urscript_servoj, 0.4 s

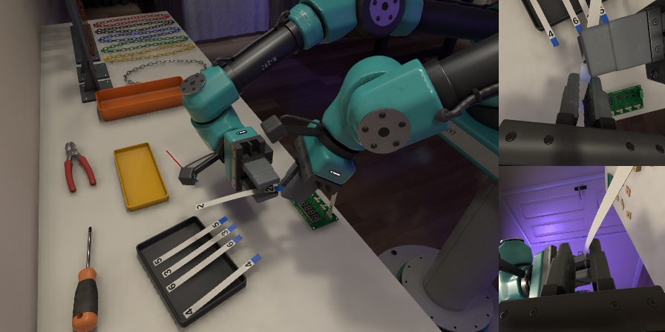R joints -4 73 43 70 86 156, 770 39 140, -16 99 1, 2 1 -100, 20. L joints -9 46 86 144 -26 19, 727 56 138, 45 -12 -88, -26 -97 0, 10. Camera 912 395 517, -23 -72 -66, -95 30 1
servoj([-0.0762, 1.2723, 0.7527, 1.2253, 1.5068, 2.7193]) # right
rq_move(201) # right
servoj([-0.1563, 0.8043, 1.5082, 2.5174, -0.4579, 0.3242]) # left
rq_move(227) # left

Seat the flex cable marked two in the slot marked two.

rq_move(255) # right
rq_move(233) # left
